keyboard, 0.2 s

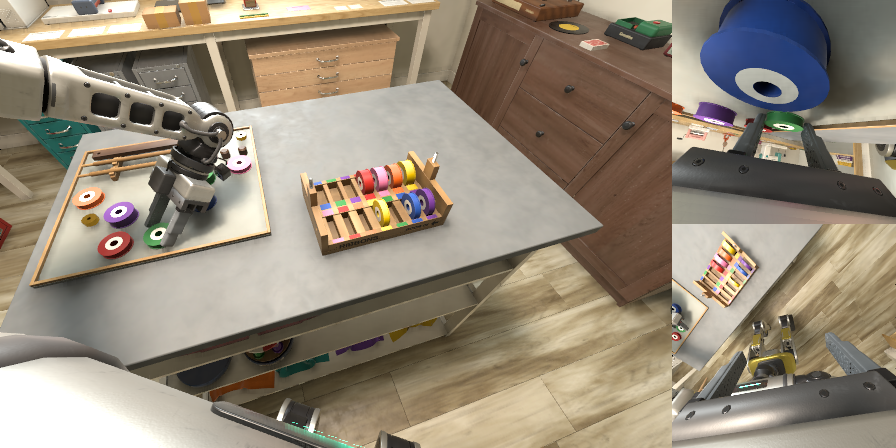R 225 -45 133, 0 100 0, 96 0 -28, 110. L -317 406 304, -51 67 -54, 73 0 -68, 51. Base. Head 16 52. Camera 429, 0 79 62, 100 0 0

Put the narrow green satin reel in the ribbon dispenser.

L> d23 r24 w3 i2 e1 l3 x6
